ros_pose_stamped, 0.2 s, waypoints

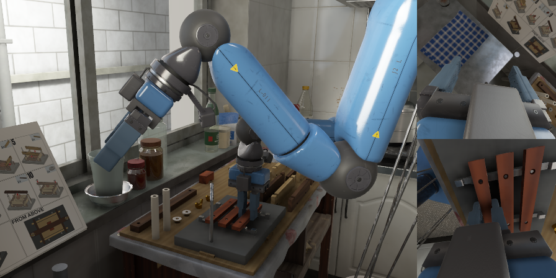R 397 39 66, 0 0 -100, 100 -4 0, 21. L 475 465 335, 55 34 -76, 53 -85 0, 94. Base. Camera 97 915 496, 42 -88 -24, -90 -43 1
right_pose: {position: {x: 0.3966, y: 0.0387, z: 0.0659}, orientation: {x: 0.722, y: 0.691, z: -0.001, w: 0.002}}
right_gripper: {position: 0.0209}
left_pose: {position: {x: 0.4750, y: 0.4648, z: 0.3348}, orientation: {x: -0.903, y: -0.256, z: -0.331, w: 0.094}}
left_gripper: {position: 0.0940}
base: {forward: 0.0000, left: 0.0000, turn_left: 0.000}

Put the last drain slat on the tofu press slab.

right_pose: {position: {x: 0.3968, y: 0.0388, z: 0.0648}, orientation: {x: 0.723, y: 0.691, z: -0.001, w: -0.001}}
right_gripper: {position: 0.0269}
left_pose: {position: {x: 0.4750, y: 0.4649, z: 0.3353}, orientation: {x: -0.903, y: -0.256, z: -0.330, w: 0.094}}
base: {forward: 0.0001, left: 0.0002, turn_left: 0.000}
